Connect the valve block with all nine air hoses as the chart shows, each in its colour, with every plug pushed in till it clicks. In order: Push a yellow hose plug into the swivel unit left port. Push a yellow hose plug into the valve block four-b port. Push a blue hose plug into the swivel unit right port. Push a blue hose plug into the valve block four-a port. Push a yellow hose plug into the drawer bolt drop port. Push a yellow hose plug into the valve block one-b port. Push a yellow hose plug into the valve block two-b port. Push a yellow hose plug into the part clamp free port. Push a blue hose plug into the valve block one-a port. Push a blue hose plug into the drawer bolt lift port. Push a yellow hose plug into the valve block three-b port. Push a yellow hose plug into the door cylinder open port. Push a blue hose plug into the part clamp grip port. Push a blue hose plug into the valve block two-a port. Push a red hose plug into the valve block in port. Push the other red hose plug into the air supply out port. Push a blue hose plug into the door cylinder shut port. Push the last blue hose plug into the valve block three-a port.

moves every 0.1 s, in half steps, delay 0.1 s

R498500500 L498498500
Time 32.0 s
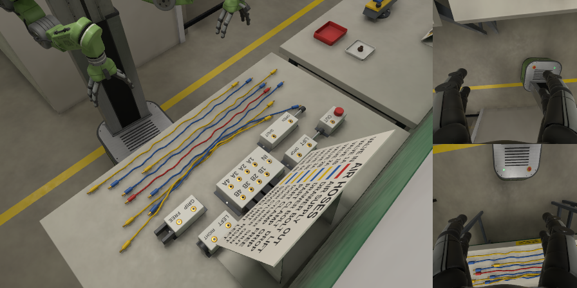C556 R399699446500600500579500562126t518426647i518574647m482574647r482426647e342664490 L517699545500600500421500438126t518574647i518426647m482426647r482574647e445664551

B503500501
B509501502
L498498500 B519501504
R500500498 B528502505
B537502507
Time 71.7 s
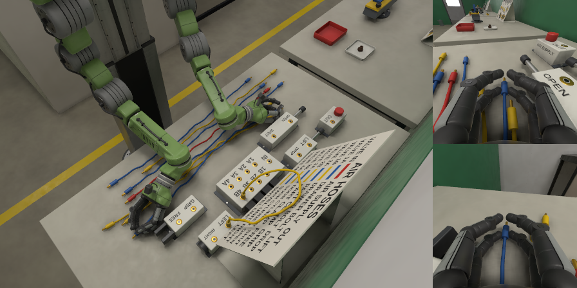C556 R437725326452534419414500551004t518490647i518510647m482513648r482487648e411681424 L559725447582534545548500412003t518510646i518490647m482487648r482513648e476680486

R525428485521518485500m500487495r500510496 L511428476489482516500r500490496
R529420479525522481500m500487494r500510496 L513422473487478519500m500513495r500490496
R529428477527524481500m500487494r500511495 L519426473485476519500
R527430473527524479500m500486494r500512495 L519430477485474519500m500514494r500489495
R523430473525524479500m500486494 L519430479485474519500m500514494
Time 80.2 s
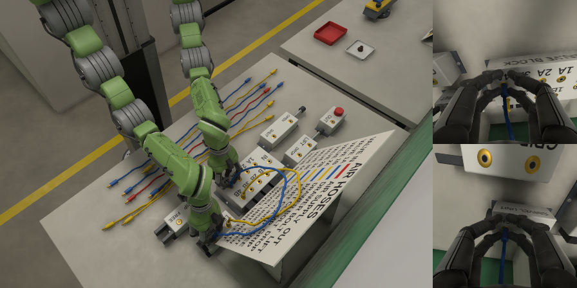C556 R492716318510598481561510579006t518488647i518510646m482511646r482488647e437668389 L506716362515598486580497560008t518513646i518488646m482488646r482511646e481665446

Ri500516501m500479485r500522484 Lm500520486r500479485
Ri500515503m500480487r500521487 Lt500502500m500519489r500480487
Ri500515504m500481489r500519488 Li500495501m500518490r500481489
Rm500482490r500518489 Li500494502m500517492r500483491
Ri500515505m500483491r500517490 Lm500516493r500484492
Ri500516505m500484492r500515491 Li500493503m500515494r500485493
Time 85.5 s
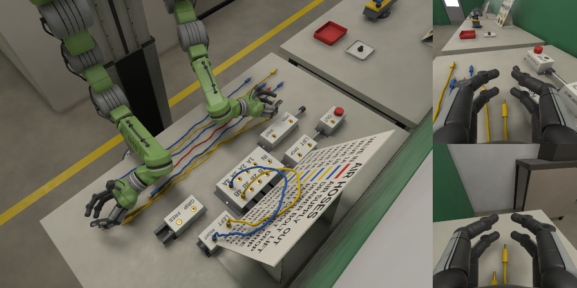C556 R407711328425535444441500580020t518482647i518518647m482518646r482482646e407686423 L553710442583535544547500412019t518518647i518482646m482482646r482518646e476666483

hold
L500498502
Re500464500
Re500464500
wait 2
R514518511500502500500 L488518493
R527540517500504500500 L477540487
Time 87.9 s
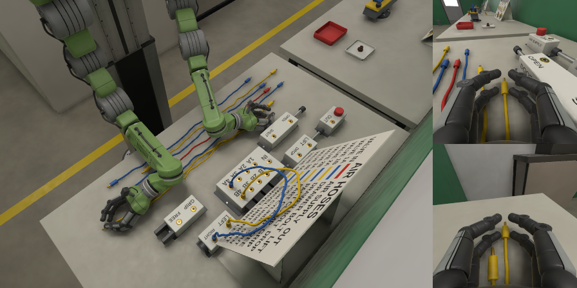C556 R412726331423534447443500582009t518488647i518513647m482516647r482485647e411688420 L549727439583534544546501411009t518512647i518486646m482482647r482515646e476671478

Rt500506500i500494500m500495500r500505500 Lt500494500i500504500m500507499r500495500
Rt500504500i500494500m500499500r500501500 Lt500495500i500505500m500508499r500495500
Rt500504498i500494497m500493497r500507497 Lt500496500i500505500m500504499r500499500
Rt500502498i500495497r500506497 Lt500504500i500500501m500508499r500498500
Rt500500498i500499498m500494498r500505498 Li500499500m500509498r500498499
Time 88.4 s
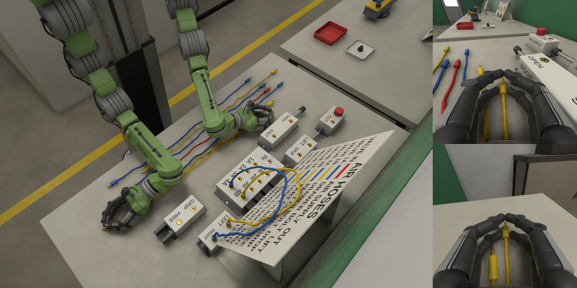C556 R412726331423534447443500582000t518494647i518507647m482515647r482488647e411688420 L549727439583534544546501411000t518505647i518491647m482484648r482511647e476671478

Rt500497500i500502500m500495500r500502500 Lm500510498
R500502502t500496500i500503500 Lm500511497
Rm500494500 Lm500512497r500497499
Rm500494499 Lm500512496
Rm500493498r500504499 Lm500512496
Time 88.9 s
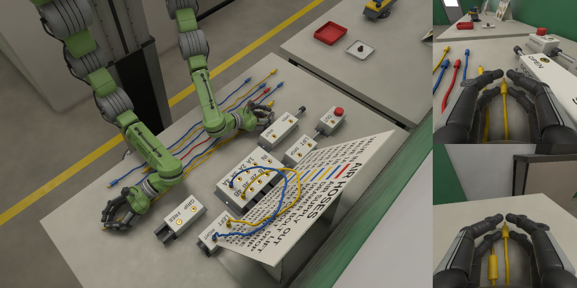C556 R412726331423534447443500582003t518490646i518509646m482514648r482487647e411688420 L549727439583534544546501411003t518510647i518490647m482486648r482512647e476671478

Rm500493498 Lm500513495r500495498
Rm500492497r500505498 Lm500513495
R502494498m500491497r500506498 L502494498m500514495
R510480496 L504478492m500514495r500494498
R520454491502504494500m500490497r500507498 L511454480496494504500m500514495
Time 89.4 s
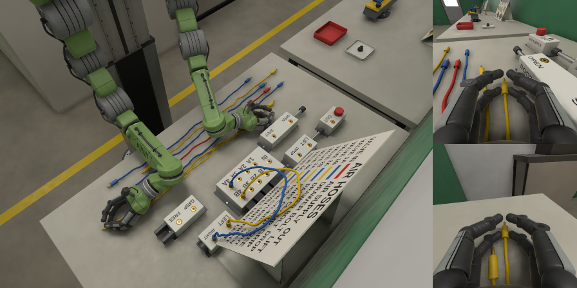C556 R413726330423534447443500582004t518490646i518510646m482513648r482487648e411688420 L549726439583534544546501411003t518510647i518490647m482488647r482514648e476671478

R531428485509512486500m500490496 L517428473489482514500m500513495r500491497
R535412478513518479500r500508497 L521412469485474519500m500513494r500489496
R537412474513520475500m500490496r500509497 L532402459481472521500
R537418470513520475500r500510496 L532420467483470523500r500489495e545450444
R533420470513520475500m500489495e526460459 L531420469481470523500r500488495e547448446
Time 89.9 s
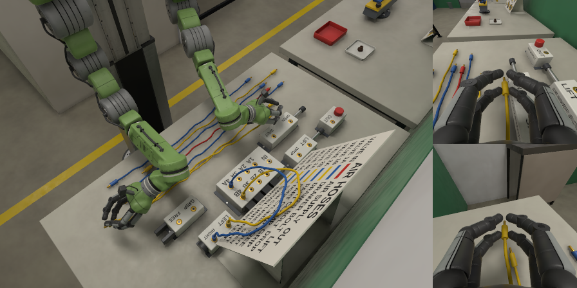C556 R421708326424550460454501589004t518490646i518510646m482512648r482487648e418680411 L554708431569550552561500420003t518510647i518490647m482489647r482514648e481662470

R531420471513522475500r500511495 L531422473481472521500m500513494r500487495e550448448
R529424471511522475500e526452453 L531422475479472519500r500486495e554444451
R531422469509522472500m500489495r500512495 L533422474477472517500e558442451
R531430469511522473500m500488495e520448457 L533428474477472519500m500514493r500485494e560440453
R536424466509522472500r500513495 L533428472475472517500r500484494
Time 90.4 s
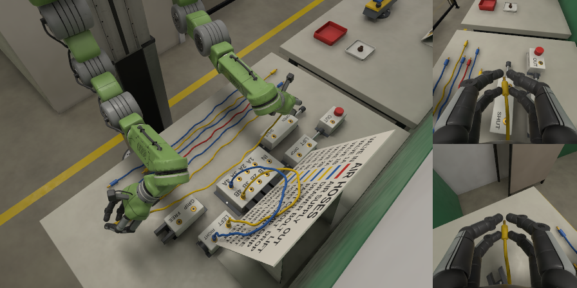C556 R430689318432570478470501596004t518490646i518510646m482512647r482487647e427666395 L561689424544570556579500438003t518510647i518490647m482489647r482514648e494648457

R533438470509520472500 L533438474475472515500r500483493
R533432472507520472500m500488495r500514495e512364449 L533434472475474513500e537458480
R533440474505520470500m500487495 L533438474473474513500r500482493
R535440478503522470500r500514495 L531442473473472513500
R539448482501520470500r500515494 L531446475473472511500m500515493r500482492
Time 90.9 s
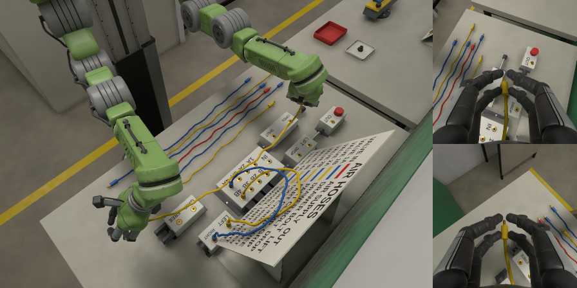C556 R439674309449586494488500599004t518490646i518510646m482512647r482488647e432636380 L570674415522585547591500459003t518510647i518490647m482488647r482513647e509633448

R547450490501520472500m500486494 L529448473472472509500r500482492
R554452499499520472500 L527452473470472507500m500516493r500481492
R564456511499520472500r500515493 L525456473470472507500r500481492
R573462521497520470500m500485494r500516493 L521462475472474505500m500517493
R581466532497520470500 L519466475472474503500m500518492r500480492
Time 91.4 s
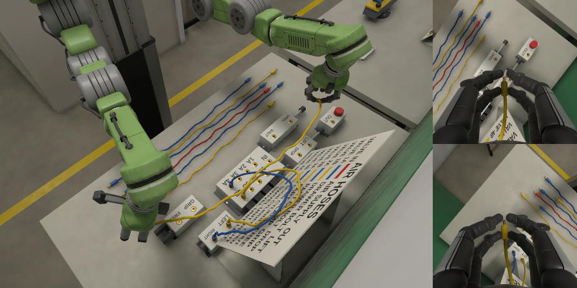C556 R454662308470595502506500600004t518490646i518510646m482512647r482488647e434620373 L577662406505595529599500483003t518510647i518490647m482488647r482512647e521618445

R588472540497520472500r500516493 L515474475470472501500r500480491
R592478548497520474500 L511480475470472501500
R594486554495520474500m500484494r500517493 L507486476472474499500r500480491
R591490560495518476500m500484493 L505490478474476497500m500519491
R589496564495516478500m500483493 L501496480476478497500m500520491r500479490
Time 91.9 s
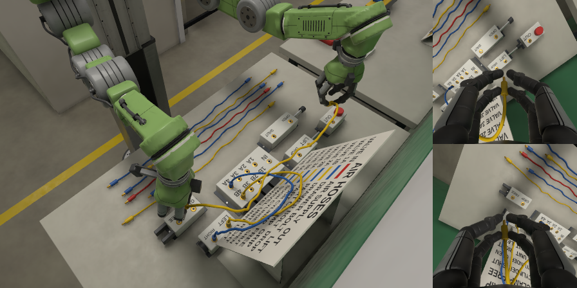C556 R478657318494600501524500597004t518490646i518510646m482512647r482488647e438618377 L581657398500600506600500507003t518510647i518490647m482488647r482512647e528617446

R589502566495516478500r500518492e524534535 L497502482478478497500
R587508566495516480500 L493506484480478497500
R585512568493514480500 L493512486480480495500m500521490r500478490
R583512568493514482500m500482492e522534543 L491512488480480495500
R579522572493514482500r500519491 L488522489482480495500m500522490
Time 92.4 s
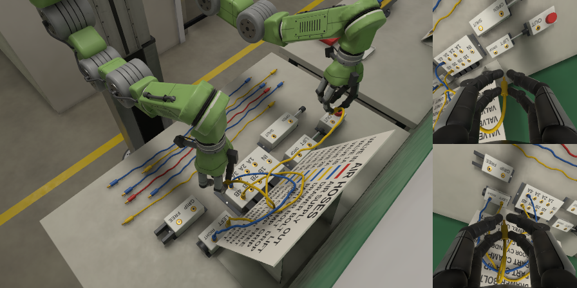C556 R502659334511599495537501593004t518490646i518510646m482512647r482488647e445628386 L581659392503599488597500526003t518510647i518490647m482488647r482512647e528627447

R579524572493514482500 L486524491482482493500r500478489
R575534574493514484500 L484532493482482493500m500522489r500477489
R573538574493514484500m500481492 L482538493484482493500m500523489
R569546573493514484500r500520491 L480546495484482493500
R563552571493514484500m500481491 L478552499486482493500
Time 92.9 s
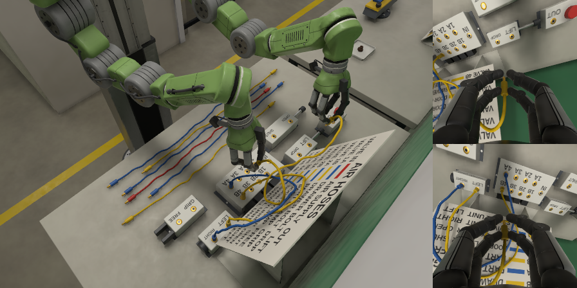C556 R523667352524596486548501587004t518490646i518510646m482512647r482488647e451641398 L578667388512596475591500542003t518510647i518490647m482488647r482512647e524644450

R555562569493512486500 L474562503486482493500m500524489r500476489
R547574566493512486500m500480491r500520490 L472572507486482493500m500524488r500476488
R533584560493512488500r500521490 L467584510488484493500m500525488
R518594549492510490500 L465592516490486492500
R502592536494508492500m500479490 L467590518492488494500
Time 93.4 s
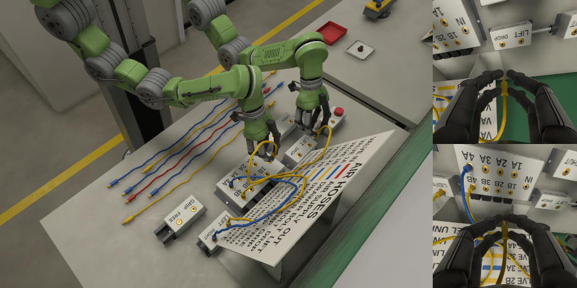C556 R536685368532592477558500581004t518490646i518510646m482512647r482488647e452658411 L572685389522592467584500555003t518510647i518490647m482488647r482512647e514665457

R493580524496506494500r500522489 L473578519494492496500m500526487r500475487
R491556514 L479558513496496498500
R492538508m500478490r500523489 L486540509
R494522504500500498500m500478489e496510502 L492522506m500527487e487502511
R496512502r500523488e494504502 L494510506r500474487e496496506
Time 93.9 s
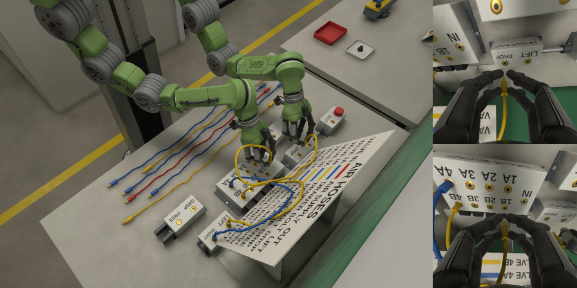C556 R535701373534590473561500579004t518490646i518510646m482512647r482488647e446670417 L567701393526590465581500559003t518510647i518490647m482488647r482512647e504678466

Rm500477489e498498500 L496502504m500527486r500474486e498498502
Rr500524488
Lm500528486
R496498500m500477488r500525487 Lr500473486
L498498500m500528485
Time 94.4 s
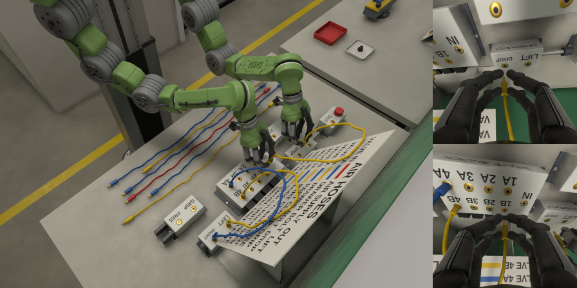C556 R535702373535590474561500579004t518490646i518510646m482512647r482488647e445671417 L567702393526590465581500559003t518510647i518490647m482488647r482512647e503678467

Rm500476488 Lm500529485
Lr500473485
Rr500526486 Lm500529484r500472485
hold
Rm500475487 Lm500530484
R500510500500500498500r500527485 L498508500502500498500
R506536498498500494500 L500532498506500494500r500472484
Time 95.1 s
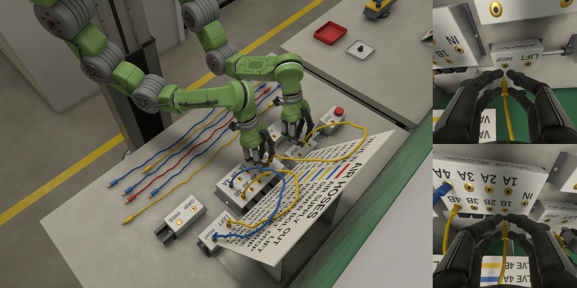C556 R535702373535590474561500579004t518490646i518510646m482512647r482488647e445671417 L567702393526590465581500559003t518510647i518490647m482488647r482512647e503678467

R506552496498500490500 L500550496508500492500m500530483r500471484
R504546498m500474487 L498544496
R498528500r500528484 L498526500m500531483
R498516502m500474486 L498514502
R496514502500500500500 L498512502m500531482r500470483
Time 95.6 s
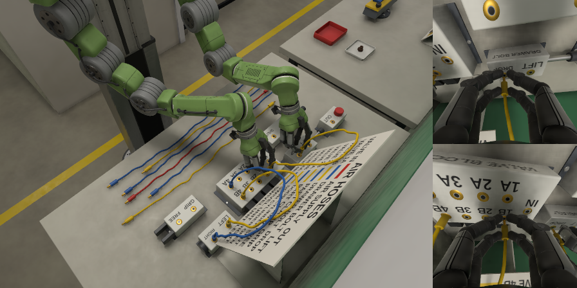C556 R537712372539588473561497579004t518490646i518510646m482512647r482488647e443674418 L568712392529590469580495559003t518510647i518490647m482488647r482512647e501679467

R498510502m500473486 L496512502
R498508500r500529484 L498510502m500532482
R498506500
Lm500532482
Rm500472485r500529483 L498502500
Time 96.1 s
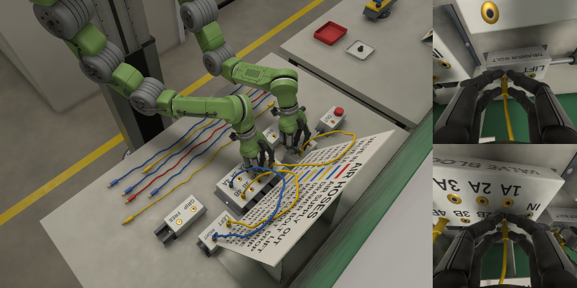C556 R537714372539588473561497579004t518490646i518510646m482512647r482488647e442675418 L567714393529590468580495559003t518510647i518490647m482488647r482512647e500680468

Rr500530483 Lm500532481r500469482
R498502502504500504500 L498502500504500502500
R498502500509500512500 L498500500510498506500m500533481
R498500500515500519500 L498498500515498513500
R498500500517498523500m500471484 L500498498519498515500r500468482
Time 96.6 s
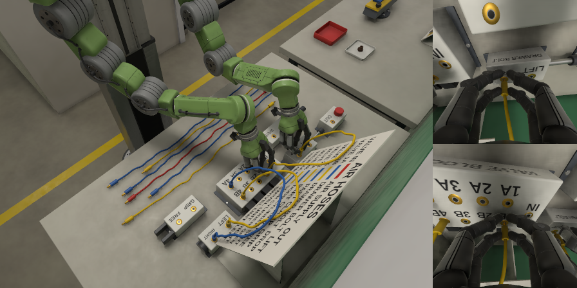C556 R537714372535591476561497579004t518490646i518510646m482512647r482488647e444673417 L567714393527592472580495560003t518510647i518490647m482488647r482512647e501679467

R500498500517498523500r500531482 L500500498519500515500m500533480r500468481
R500498500517500523500 L498500498519500515500
R498502502515500521500 L496502500517500513500m500534480
R496512502m500470484 L496510502
R494522504r500532482 L496522504r500467481
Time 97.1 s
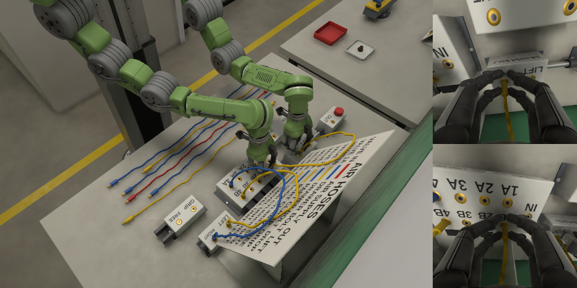C556 R537714372518598489561497579004t518490646i518510646m482512647r482488647e455662411 L567714392516598487581495559003t518510647i518490647m482488647r482512647e508669458

R492532504502500502500r500532482 L494530506
R492538504 L494532506m500534480r500467481
L498526504
R498518502t500500501i500498499m500483492r500517492 L498518502m500534480r500466480
R500508502t500504499i500492497m500485494r500513494 L500510502
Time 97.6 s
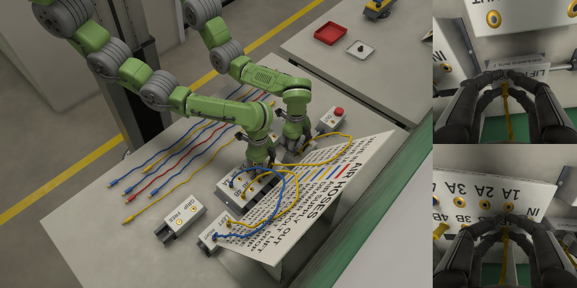C556 R536716373517598490561497579003t518491645i518510646m482512647r482489647e455661410 L567716393517598486580495559003t518510647i518491646m482489646r482512647e508669458

R502502500i500491497r500514494 L500504500t500505500i500494501m500530482r500470482
Rt501499500i500499499m500492496r500507497 L500502500t500510500i500488501m500524484r500476484
Rt500491501i500510501m500502498r500497499 Li500490500m500523484r500477484
R498500502t500488501i500514502m500507499r500493500 Li500490500m500521485r500478485
Rt500487502m500508500r500493500 Li500491501m500520487r500479487
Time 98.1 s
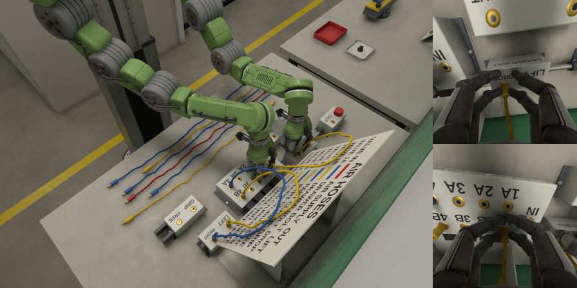C556 R537716373516598491561497579004t518490645i518510645m482513646r482486646e456661410 L567716393515598487581495559017t518519647i518485645m482489644r482512644e508669458

Rt500489503r500494501 Li500491502m500519489r500480488
Rt500491502m500503500r500497500 Li500491502m500518490r500482489
Rt500492502r500499500 Li500491503m500516491r500483491
Rr500501500 Li500491503m500515492r500484492
Li500491503m500514493r500485493
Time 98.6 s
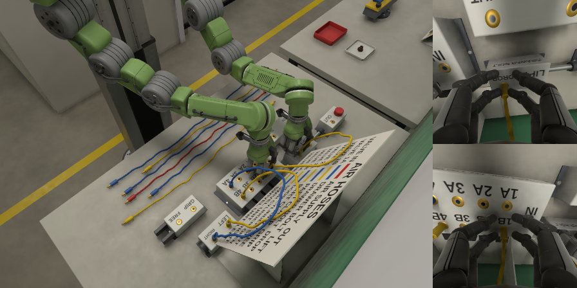C556 R537716373516598490561497579024t518479646i518519646m482520646r482480647e456661410 L567716393515598488581495559021t518519647i518482645m482488643r482512643e508669458

Lm500513495r500486494
Rt501496502 Li500490504m500512496r500488495
Lm500511496r500489495
R496494498498500498500t500501501i500499500m500498500r500501500 Lm500509497r500490496
R496470498494500498500t500504498i500493498m500493498r500508497 Lm500508497r500491497
R498456496492500496500t500514495i500482494m500482494r500519493 Li500490504m500507498r500492498
R500466498t500524489i500468484m500469484r500533483 Lm500506498r500494498
R498488500t500498501i500504502m500504502r500496502 Lm500505499r500495498
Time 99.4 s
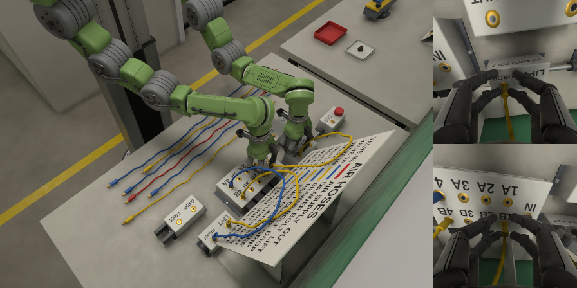C556 R537711372518598487561499579014t519483645i518513645m482514644r482488644e455661411 L567716393515598488581495559022t518519647i518481646m482487644r482513644e508669458

R500494500498500500500t500496504i500507505m500508503r500493503 Lm500504499r500496498
Rt500496504i500506506m500508504 Lm500502499r500497499
Rm500504502 Lm500501499r500498499
Rt500504501i500497501m500502501r500498501 Lm500501500r500499500
Rt500504500i500495500 Lm500499500r500501500
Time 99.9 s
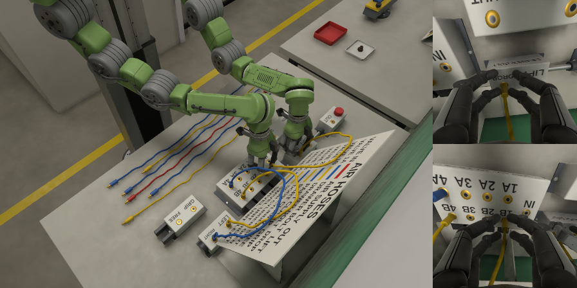C556 R537710372518597486561500579008t519487646i518510647m482517647r482485646e455661411 L567716393515598488581495559023t518519647i518480647m482486645r482513645e508669458

Rt500505500i500495500 Lm500499501r500502501
Rt500505500 Lm500498501r500502501
Rt500505500i500497500 Lm500497501r500504501
Rt500507497i500489495m500489496r500510496 Lm500496501r500504501
Rt500508496i500486493m500486495r500514495
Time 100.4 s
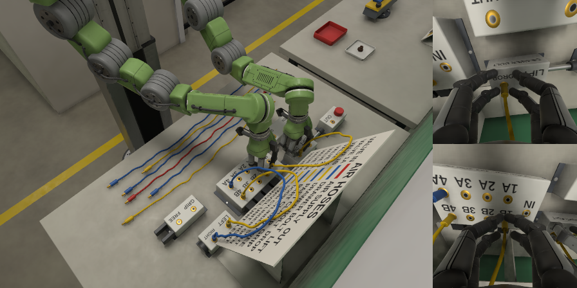C556 R537710372518597486561500579000t519493647i518506647m482517647r482484647e455661411 L567716393515598488581495559023t518519647i518480647m482484646r482516646e508669458

Rt500504497i500492495m500489497r500510497
Rt500499499i500501499m500498501r500502501
Rt500497500i500505500m500500502r500500502 Lr500501500
hold
Rm500500502 Li500492502
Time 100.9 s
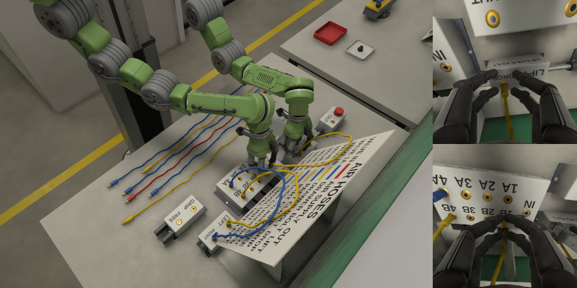C556 R537710372518597486561500579000t519492646i518507646m482510646r482490646e455661411 L567716393515598488581495559023t518519647i518480647m482481647r482519646e508669458

Rm500500501
R498504500
R498508500
R498514500
R496518500
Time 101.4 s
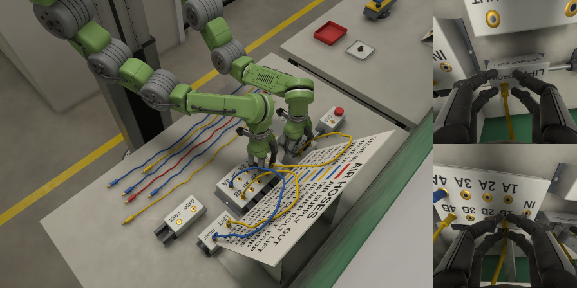C556 R537710372518597486561500579003t519491646i518510646m482510647r482490647e455661411 L567716393515598487581495559023t518520647i518480647m482481647r482519646e508669458

R496520502
R494526502m500499500
R494530504 Li500493501
Rm500499500
R494520502r500501501 Li500495501
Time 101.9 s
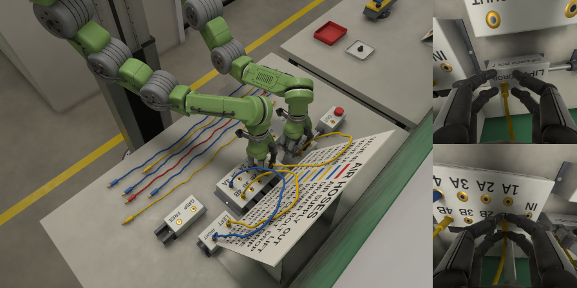C556 R537713372520597485561500579003t519491646i518510646m482510647r482489646e454662412 L567716393515598487581495559025t518520647i518478647m482481647r482519646e508669458

R496504500 Li500496501
R498494500t500495500i500505500m500504500r500496501 Li500497501
Rt500490500i500510500m500510500r500490501 Li500498501
R498498500m500511500r500489500
Rm500507500r500493500 Li500499502
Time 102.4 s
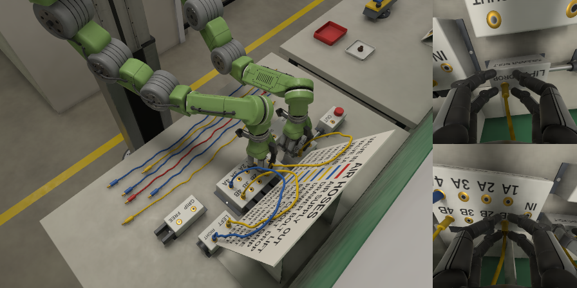C556 R537712372518597486561500579011t519486646i518513646m482513646r482486647e455662412 L567716393515598487581495559025t518520647i518478647m482481647r482519646e508669458

R498496500m500502500r500498499
hold
Li500500501
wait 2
Li500501500
hold
R498500498
Li500501500
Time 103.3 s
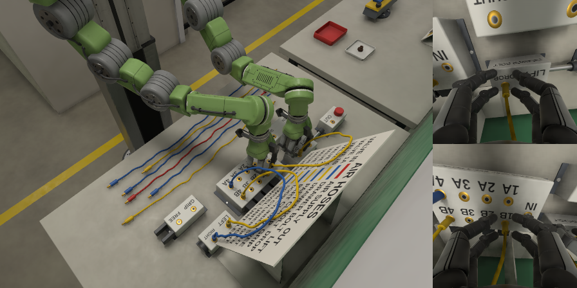C556 R537712372518597486561500579023t519481646i518520647m482520647r482480646e455662411 L567716393515598487581496559024t518520647i518479647m482481647r482519646e508669458

Li500502500
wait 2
R496488502 L500492504
R492474506 L500478506i500502500
R483462511 L496462510504502498500
R473458519500498502500 L489456518508506500500
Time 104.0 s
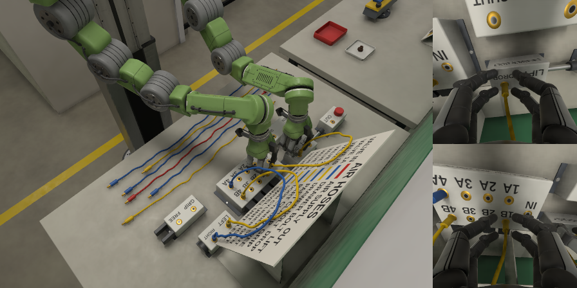C556 R536710372518597486561500579023t519481646i518520647m482520647r482480646e454662412 L567714393515598487581495559023t518520647i518481647m482481647r482519646e508669458

R459458520498486508500 L487462521516514503500
R449462522495474514500 L489468524524520505500
R441468519495468520500 L491474526530524505500
R437474515495466524500t500501500i500498500m500498500r500502500 L491476530530524503500t500499500i500501500m500501500
R432478507497468528500t500504499i500494498m500494498r500506498 L488478533530524501500t500496498i500506498m500506498r500495498
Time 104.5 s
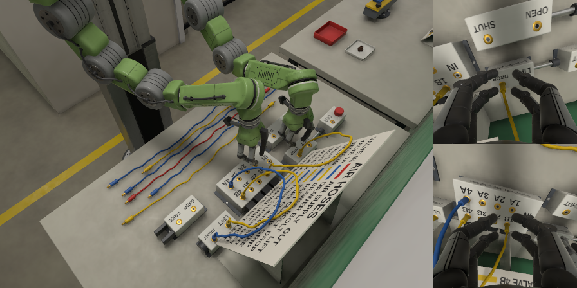C556 R526700377513598486548506587023t519481646i518520647m482520647r482480646e450662414 L565706398512599501588489547022t518520647i518481647m482481647r482519646e510665455

R428482503499470530500t500501500i500499500m500498500r500501500 L488478535530524501500t500499500i500501500m500501500r500499500
R434488499499476526500t500505499i500493498m500493498r500506498 L488482533526520501500
R444492495499482520500t500499501i500502501m500502501r500498501 L489488529520514501500t500501501r500501501
R452494494499486516500 L493492524516512501500
R452494492499486518500 L491492526516512501500
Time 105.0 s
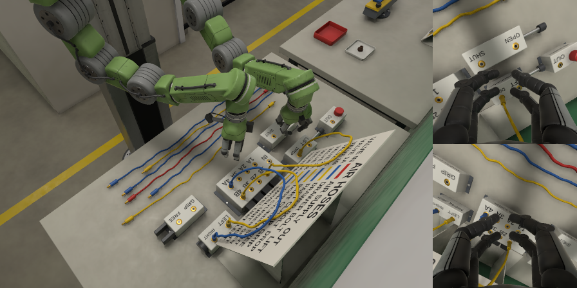C556 R510696377496599485524516596014t519485646i518514645m482514645r482485645e444658416 L563702407513597520595482527019t518518647i518483647m482483646r482518646e509663452

R435496483499482522500 L488488537520516499500
R413496474499478528500 L483488553526520499500
R400498465498476532500 L483488561528522499500
R396500459498476534500 L483490563530522499500
R394502453498476534500 L485494565530524499500
